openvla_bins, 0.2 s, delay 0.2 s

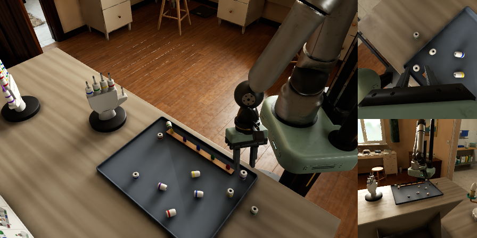R 198 136 807, 6 90 43, -98 13 -15, 38. Base. Camera 743, 1 -70 -71

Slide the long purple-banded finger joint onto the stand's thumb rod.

129 128 128 128 128 129 89 128 128 128
